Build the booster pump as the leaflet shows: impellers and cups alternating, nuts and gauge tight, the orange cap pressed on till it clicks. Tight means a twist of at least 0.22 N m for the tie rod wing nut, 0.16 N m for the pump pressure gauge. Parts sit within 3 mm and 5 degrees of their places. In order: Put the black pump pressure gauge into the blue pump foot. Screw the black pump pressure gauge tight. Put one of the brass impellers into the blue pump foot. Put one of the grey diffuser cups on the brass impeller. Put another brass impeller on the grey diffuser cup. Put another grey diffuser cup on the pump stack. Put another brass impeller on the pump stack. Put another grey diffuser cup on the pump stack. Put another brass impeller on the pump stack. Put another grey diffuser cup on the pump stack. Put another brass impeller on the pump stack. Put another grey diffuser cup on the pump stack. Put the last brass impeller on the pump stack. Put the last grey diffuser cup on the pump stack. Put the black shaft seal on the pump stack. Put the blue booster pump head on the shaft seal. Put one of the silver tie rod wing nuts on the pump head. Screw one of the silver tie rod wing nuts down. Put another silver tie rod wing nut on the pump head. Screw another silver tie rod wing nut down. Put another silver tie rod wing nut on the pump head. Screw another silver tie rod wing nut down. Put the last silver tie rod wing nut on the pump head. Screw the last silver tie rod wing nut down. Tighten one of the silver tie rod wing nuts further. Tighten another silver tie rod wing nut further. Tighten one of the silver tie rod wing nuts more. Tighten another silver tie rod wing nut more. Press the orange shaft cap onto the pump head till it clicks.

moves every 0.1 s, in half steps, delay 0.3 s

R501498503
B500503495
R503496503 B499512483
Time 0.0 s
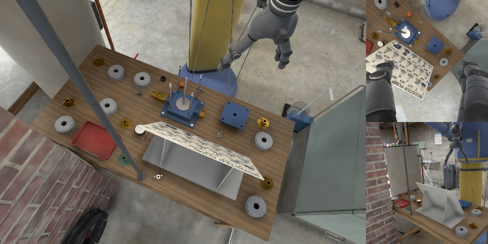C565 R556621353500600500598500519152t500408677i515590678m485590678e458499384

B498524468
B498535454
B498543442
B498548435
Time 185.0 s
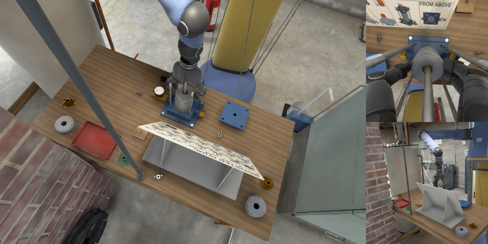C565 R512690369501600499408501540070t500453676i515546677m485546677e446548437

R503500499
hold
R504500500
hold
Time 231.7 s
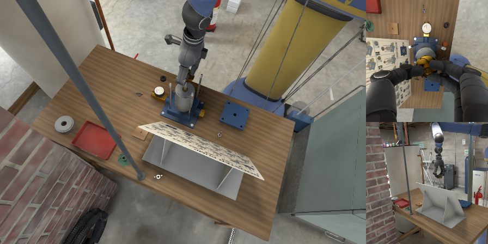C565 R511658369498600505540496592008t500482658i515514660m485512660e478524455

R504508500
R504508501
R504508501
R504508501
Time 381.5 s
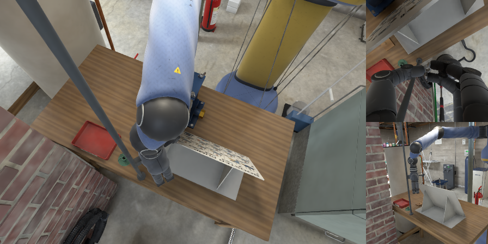C565 R486670288499600499554499416005t500484657i515514660m485509659e506552393

R515436563502456501500
R519462591502440501500
R525480610501426498500e440454584
R526492619501420498500
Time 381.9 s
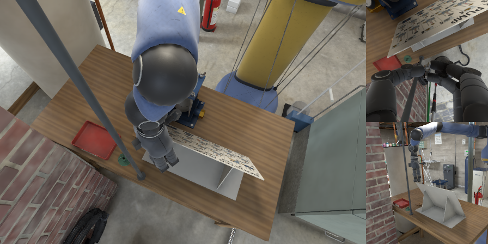C565 R487649295499600499567500426005t500484657i515514660m485509659e500535401

R527496621503416499500
R529500622503418499500e456472584
R529504620503424499500e457482584
R529512620503436499500e449518590
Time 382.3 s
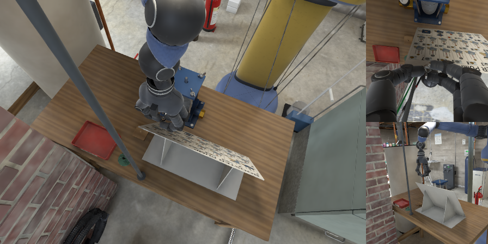C565 R492646319499600499596501473005t500484657i515514660m485509659e486523421

R526520619503450499500
R524532618503468499500
R526538612503482499500
R527544611t500505498i500493497m500498500e471528570
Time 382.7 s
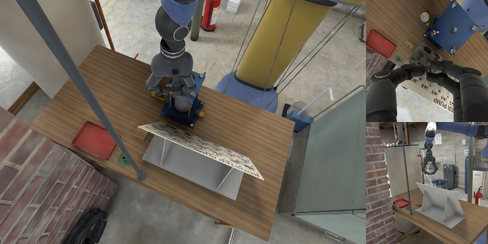C565 R498648345499600499597501525005t500484657i515514660m485509659e475520443

R525544604503498499500
R520538589e473550567
R516530570e476554557
R512520547
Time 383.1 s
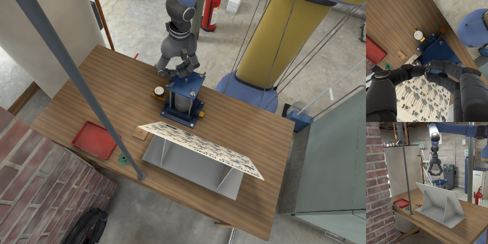C565 R503657370499600499593501537005t500484658i515514660m485509659e467525461

R509510527
R506502513
hold
hold
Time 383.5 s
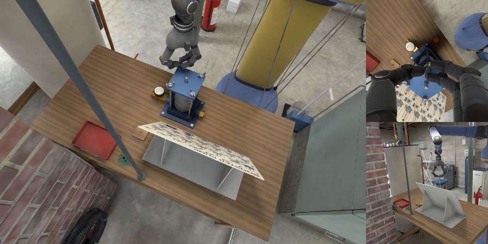C565 R505663383500600499593501537005t500484658i515514660m485509660e463533472

hold
hold
hold
R503498499
hold
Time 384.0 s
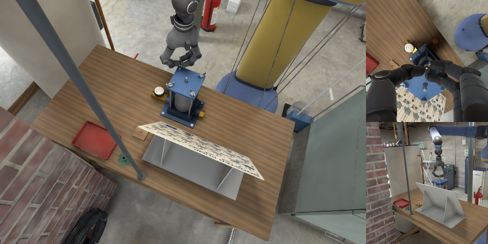C565 R506663384500600500593500537005t500484658i515514660m485509660e462534474

R503496499
hold
hold
hold
R503498499
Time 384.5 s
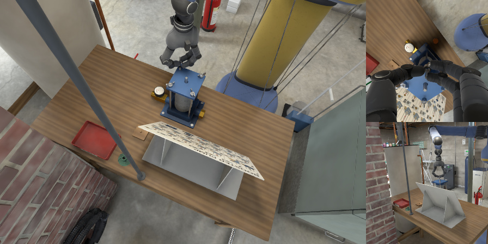C565 R505663384500600500593500537005t500484658i515514660m485509660e462534473

R504500495
R505502493
R502504494
R503506499
R502508501
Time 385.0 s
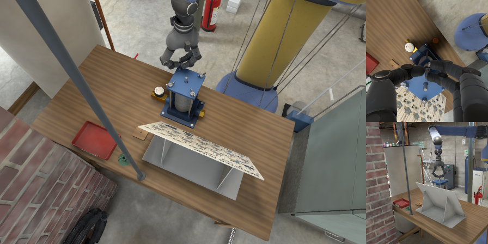C565 R506664383500600500593500537005t500484658i515514660m485509660e463534472

R504508501
R504496501
R504490500
hold
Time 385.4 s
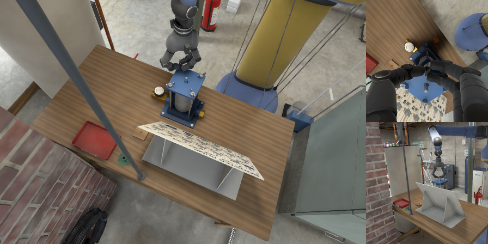C565 R505666383500600500593500537005t500484658i515514660m485509660e463535471

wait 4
R504500500
R504504500
R504508501
R502508501
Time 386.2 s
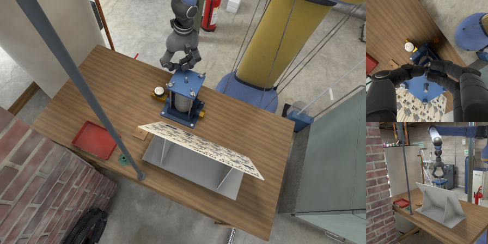C565 R505665383500600500593500537005t500484658i515514660m485509660e463535471

R502508501t500504499
R504506501i500493496
R504496501t500505498
R502496501
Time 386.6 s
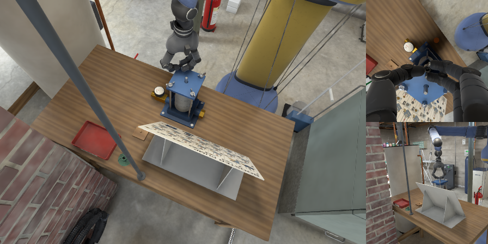C565 R505667383500600500593500537005t500484658i515514660m485509660e463536471

hold
hold
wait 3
R504496500t500502499i500497499m500499500
R504494500t500499500i500500501m500501500
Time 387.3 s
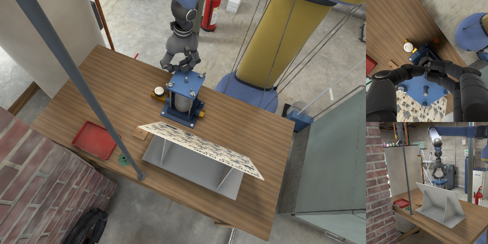C565 R505668383500600500593500537005t500483659i515514660m485508660e462536471

R506486502t500498500i500502500m500502500
R509476504t500497500i500503500m500503500
R511474504t500496500i500504499m500504500
R511476506502500501500t500491500i500509500m500513500
R511476506t500485500i500517500m500520500
R509476504t500483506i500523511m500526509
